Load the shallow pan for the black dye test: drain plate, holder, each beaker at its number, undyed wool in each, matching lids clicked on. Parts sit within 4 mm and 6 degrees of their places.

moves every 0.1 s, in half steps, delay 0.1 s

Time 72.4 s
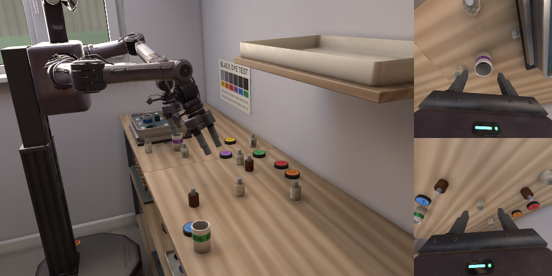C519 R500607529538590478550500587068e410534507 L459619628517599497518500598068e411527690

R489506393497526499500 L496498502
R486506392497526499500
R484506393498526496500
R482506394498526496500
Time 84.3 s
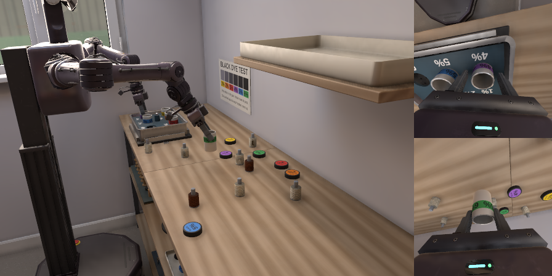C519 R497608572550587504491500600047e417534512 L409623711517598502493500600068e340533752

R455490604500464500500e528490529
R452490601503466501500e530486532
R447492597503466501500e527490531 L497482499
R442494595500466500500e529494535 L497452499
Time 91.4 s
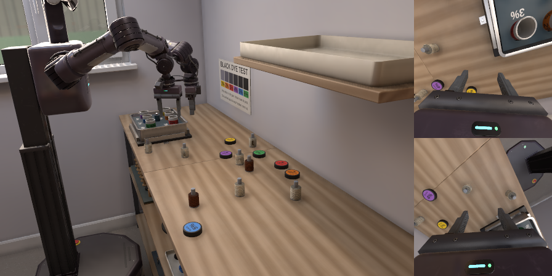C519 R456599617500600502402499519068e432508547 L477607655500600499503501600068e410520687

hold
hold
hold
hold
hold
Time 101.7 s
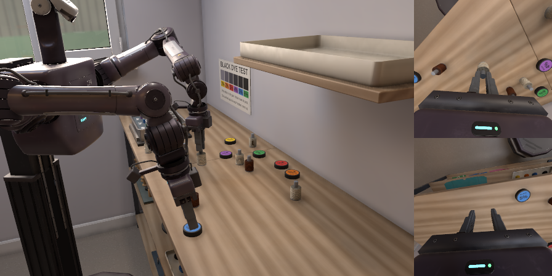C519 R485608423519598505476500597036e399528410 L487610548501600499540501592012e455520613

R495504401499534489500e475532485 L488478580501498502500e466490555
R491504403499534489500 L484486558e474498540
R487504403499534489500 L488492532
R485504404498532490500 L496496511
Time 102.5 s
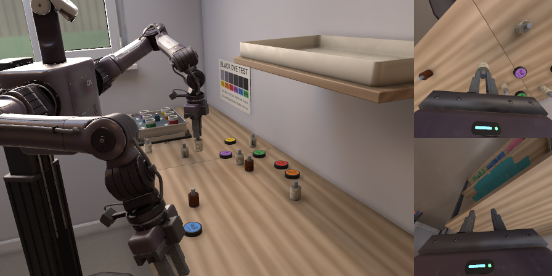C519 R481611379532594490529500596036e386539404 L485606567500600500539500592012e446517628

R467514407496534491500
R467518407494534492500
R463524409494534492500
R461530410494534492500
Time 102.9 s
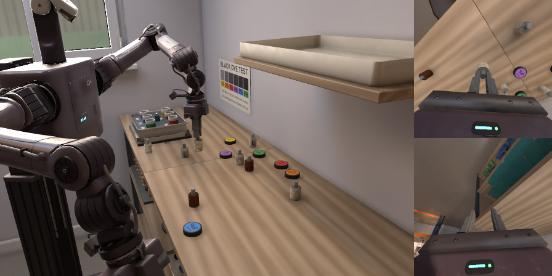C519 R474615357534591479553500585036e383542403 L485606567500600500539500592012e446517628

R460540417492534493500
R463548429492532493500
R471548452493526494500
R479544474494520496500
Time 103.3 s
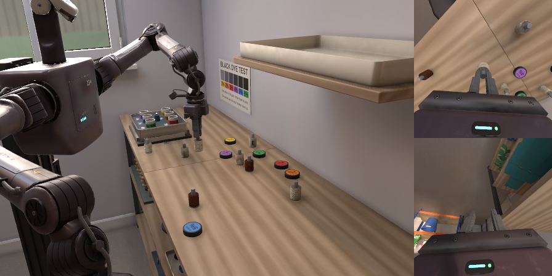C519 R467623340533589467571500570036e383546403 L485606567500600500539500592012e446517628

R488526492497512497500
hold
hold
hold
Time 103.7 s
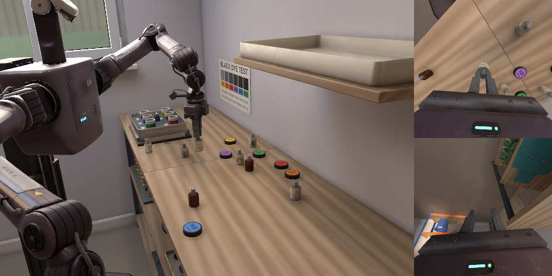C519 R463631334530587461579500561036e383548403 L485606567500600500539500592012e446517628

R499498503
hold
hold
L501500502
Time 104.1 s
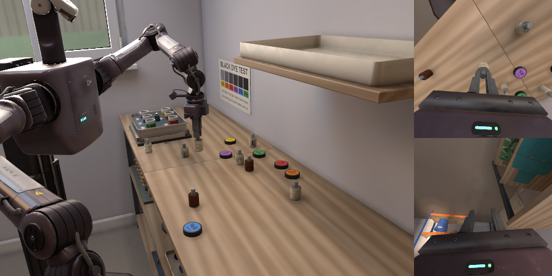C519 R464631334530587461579500561036e383548403 L485606567500600500539500592012e446517628

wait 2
L499498503
hold
R497494503 L498494501
R497480503e507486501 L498482501e502484495
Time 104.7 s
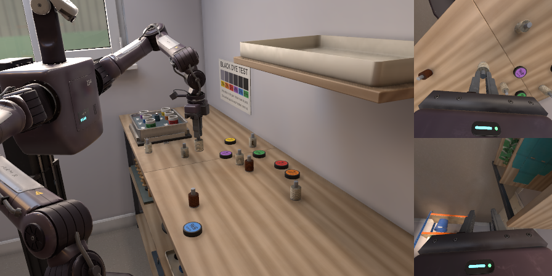C519 R464631334530587461579500561036e383548403 L485606567500600500539500592012e446517627

R498464501e507470501 L497466503e503468497
R498454501e509460500 L497458503e505460496
R495460502e510458502 L497462503e505460496
R497470503e510468502 L499474503e504470494
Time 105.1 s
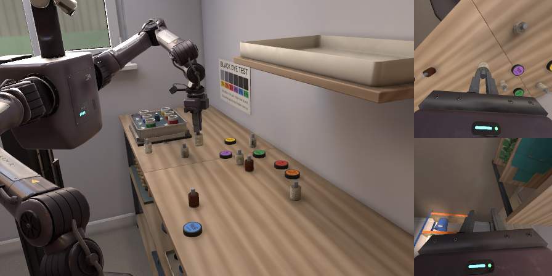C519 R464626334530587461579500561036e383542403 L485600567500600500539500592012e446511628

L498488501e506488493
R499496503
hold
hold
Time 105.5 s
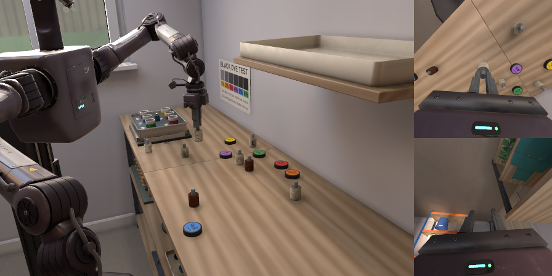C519 R463622334530587461579500561036e383537403 L485596566500600500539500592012e446507627

L497498503
B500501501
B498505510
B495513526
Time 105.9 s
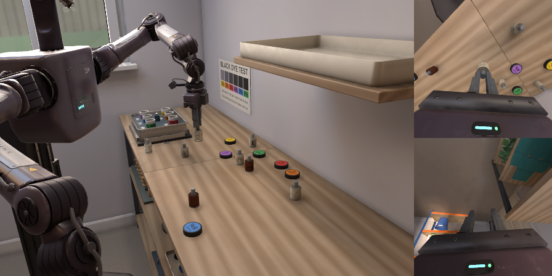C519 R464621334530587461579500561036e383538403 L485596567500600500539500592012e446507628

B492522543
B490528555
B489532562
B488533565
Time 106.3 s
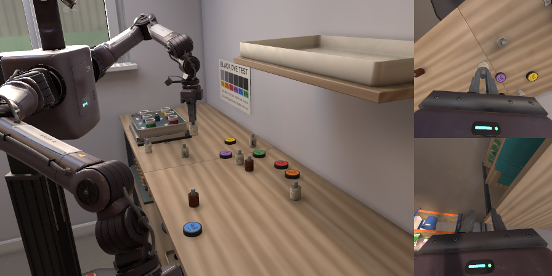C519 R485622356535587465571500570036e396537415 L479596590500600500527500596012e432507646

B488531562
B489527554
B492521542
B495514528
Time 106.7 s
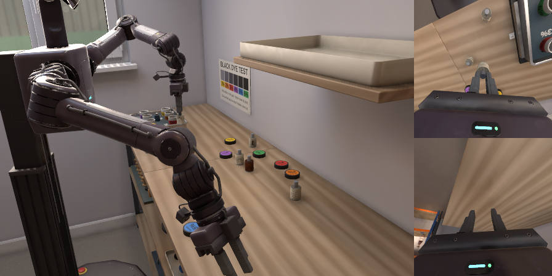C519 R511621394540587471558500581036e416538438 L465596622500600499510501599012e407507671

B499506513
B501505510
B501512522
B500521540
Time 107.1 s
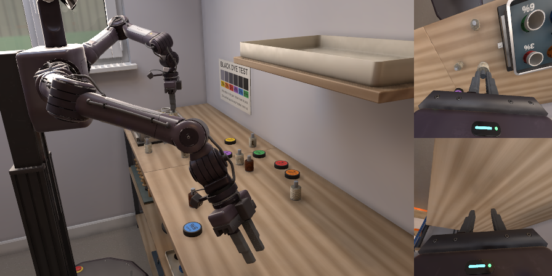C519 R521621411543587474552500586036e422538446 L457596635500600500502500600012e398507678

B500529554
B500534563
B500536565
B500534562
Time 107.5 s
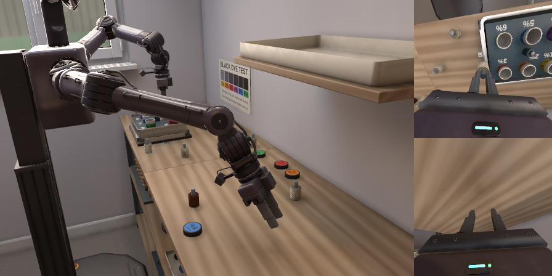C519 R540621450546587481538500593036e435537468 L441596662500600499487501599012e376507695

B500530556
B500523545
B500516530
B500507514
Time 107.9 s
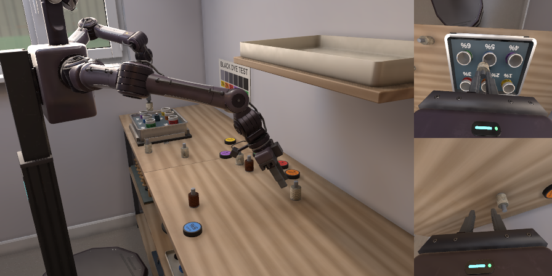C519 R553621497549587489521500598036e447538497 L419596688500600499470501595012e350507709

hold
hold
hold
hold
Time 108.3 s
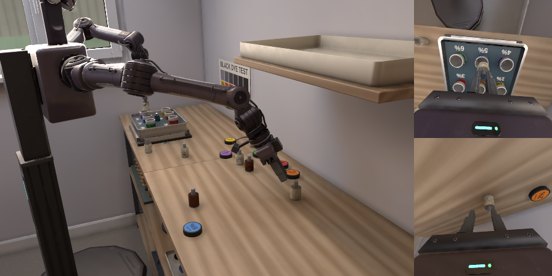C519 R554621503549587491519500598036e449538501 L416596691500600500468500595012e346507711

hold
hold
hold
hold
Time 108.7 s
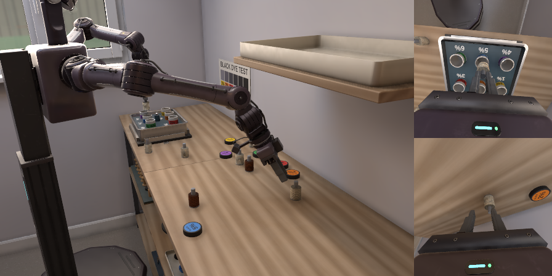C519 R554621503549587491519500598036e449538501 L416596691500600499468500595012e346507711

R510502502 L496522495
R519504509 L494546496
R521504512 L496550500
R523502512 L496544502
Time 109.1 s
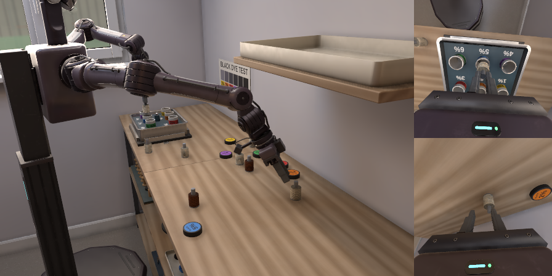C519 R556622503549587491519500598036e451538504 L416601690500600500468500595012e347509711

R521504508 L497544499
R520506506 L497550499e519518502
R521504508 L497554499e521518502
R519506509 L496550500
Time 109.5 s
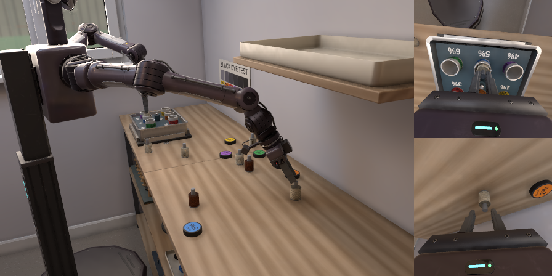C519 R561624505549587491519500598036e456539511 L416610691500600499467501595012e350514713

R510514507 L496534502
R499520503 L496516502
R496516500 L497504499
R496510500
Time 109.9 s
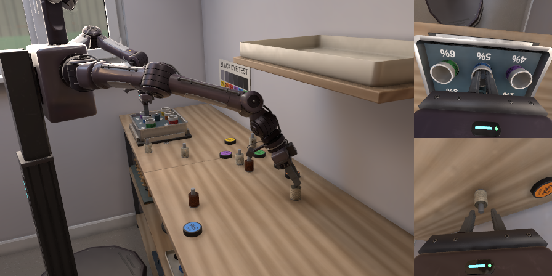C519 R566628507549587491519500598036e459542517 L416620691500600500468500595012e352517713

hold
hold
hold
L496500502
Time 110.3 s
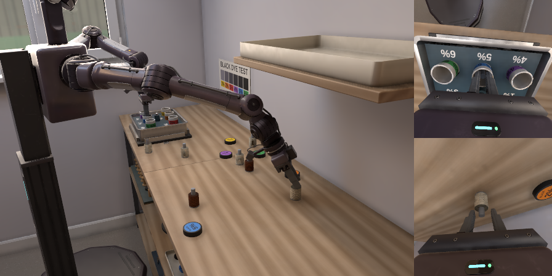C519 R566629507549587491519500598036e460543518 L416620690500600499468500595012e352517713

hold
hold
R494494501 L496500502
hold
hold
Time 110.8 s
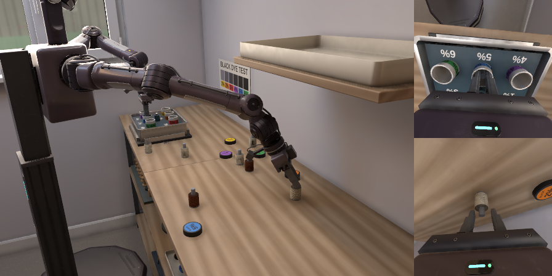C519 R565629507549587491519500598036e459543517 L416620691500600499468501595012e352517713

R496496502
hold
R496496500500500500464 L496500502500500500510
L496500502500500500503
hold
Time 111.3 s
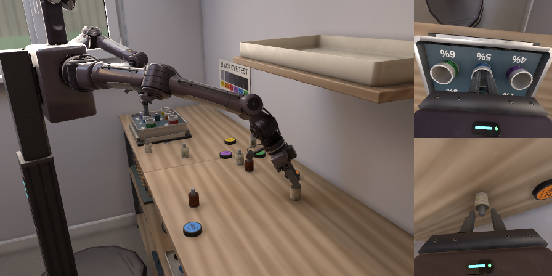C519 R565629507549587491519500598036e459543517 L415620691500600499467501595012e352517713

hold
hold
hold
hold
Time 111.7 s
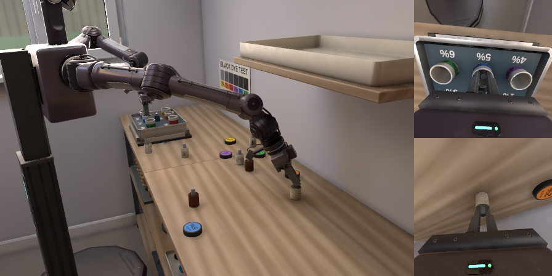C519 R565629507549587491519500598012e459543517 L415620691500600499467501595015e352518713

hold
hold
hold
L497488499
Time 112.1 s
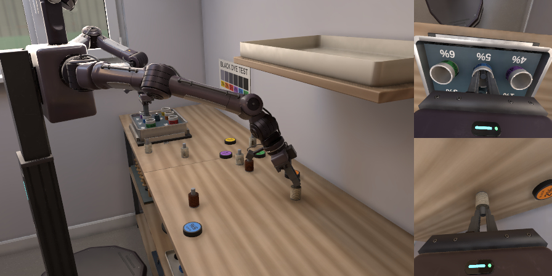C519 R565629506549587491519500598012e459543517 L415620691500600499467501595015e352518713

L497468499
L496464502
hold
hold
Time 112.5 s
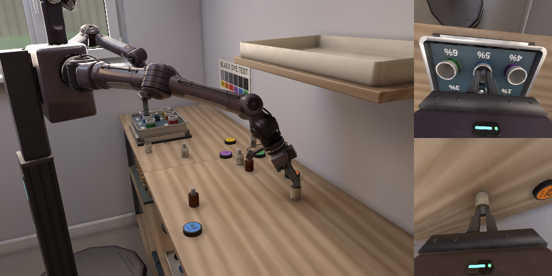C519 R565629506549587491519500598012e459543517 L415615691500600499467501595015e350516713

R496498502
hold
L497498499
hold
L499496498
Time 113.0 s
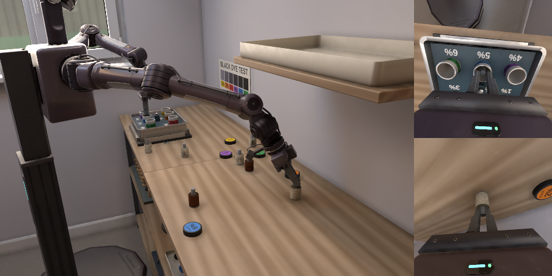C519 R565629507549587491519500598012e459543517 L415615691500600499467501595015e350515713

hold
hold
hold
R496486502
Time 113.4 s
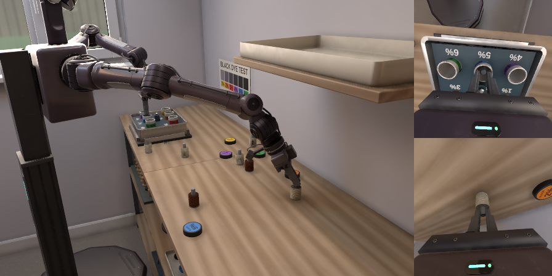C519 R565629507549587491519500598012e459543517 L416615690500600499468501595015e351515713

R492474506
R479472531500494500500
R466476560500488500500
R463480583500484500500
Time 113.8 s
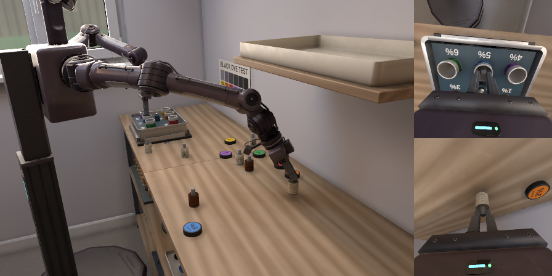C519 R563625511549587492516500599012e458540514 L416615690500600499467501595015e351515713

R468484598500482500500
R477488603500482500500
R483490607500484500500
R485490608500484500500
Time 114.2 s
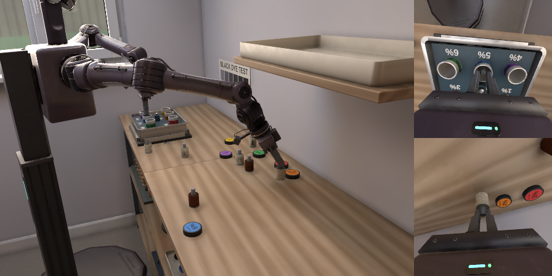C519 R557622533550587498503500600012e455537509 L416615690500600499467501595015e351515713

R485490608502484499500
R484490604502484499500e522490538
R484490604500484500500
R480488606500482500500
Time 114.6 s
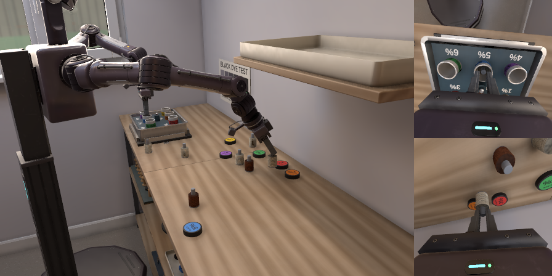C519 R554620557550587505490500600012e458536514 L416615690500600499468500595015e351515713

R475490604500482500500
R469490600500482500500
R459492598500482500500e515494537
R448490594500482500500e509490529
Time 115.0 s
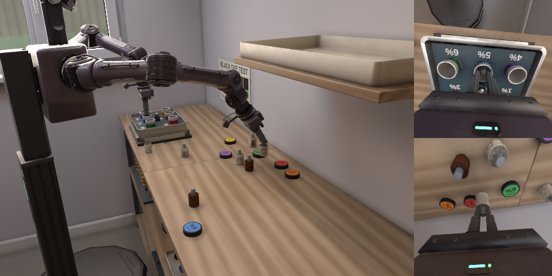C519 R548619580548587512476500597012e462535522 L416615690500600499467501595015e351515713

R439490589500480500500e505492522
R429492581500480500500e506494517
R420492571500482500500e502494510
R411492560502482499500e501496502
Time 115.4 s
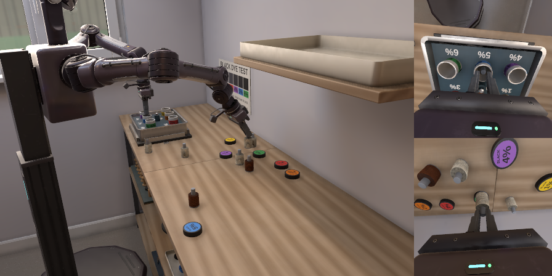C519 R534617599546587518462501593012e463533526 L416614691500600499468501595015e351515713

R406494549501482502500
R403494542501482502500
R400494537500482500500 L497498499
R398498531500482500500
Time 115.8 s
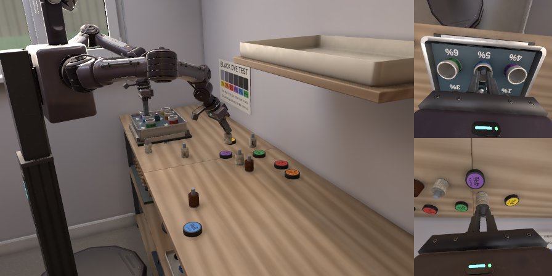C519 R513616610543587525450500586012e462532524 L415615691500600499468501595015e351515713

R397498529500484500500e502496505
R396498528500484500500e503490512
R396498528500484500500
R396500528500484500500
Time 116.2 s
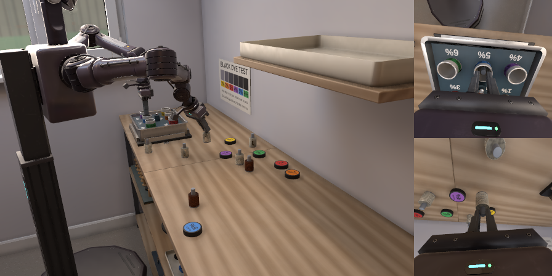C519 R490616616540586530439500579012e462531524 L415615690500600499467501595015e351515713

R398502531501482502500
R400506537501482502500
R406510540500484500500e517498561
R426516540500486500500e515500561
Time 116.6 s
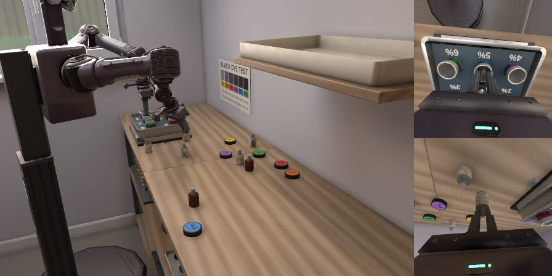C519 R468617624535587536429500571012e464532530 L415614690500600499467501595015e351516713

R450520534500488500500e511504552
R473516519500492500500e505506531
R491508504e502508510
hold
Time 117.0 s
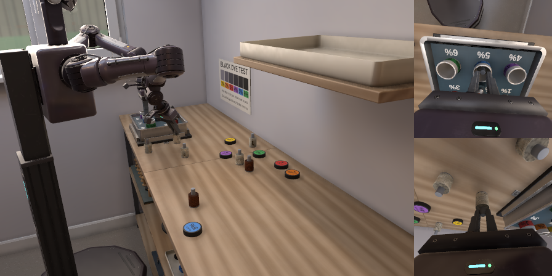C519 R459621630533587538424500565012e466532541 L415615691500600499467501595015e351516713

hold
hold
hold
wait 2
R501500497
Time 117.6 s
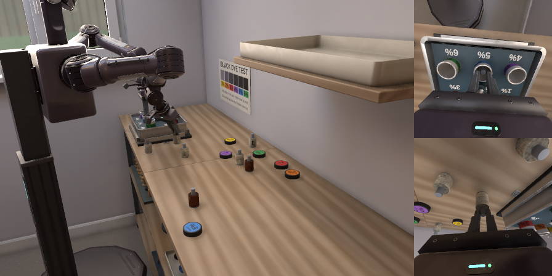C519 R459621630533587538424500565012e466533541 L415615691500600499467501595015e351515713

R503500497
hold
hold
hold
